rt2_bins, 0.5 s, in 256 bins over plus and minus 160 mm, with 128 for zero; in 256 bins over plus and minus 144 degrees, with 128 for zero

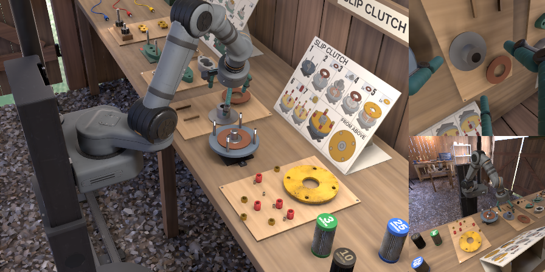R 529 146 104, 11 45 -89, -52 78 34, 119. Base. Camera -142 -1132 1027, 33 72 -60, 91 -42 -1

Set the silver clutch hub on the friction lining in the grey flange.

0 130 139 112 116 131 128 107 128 128 128
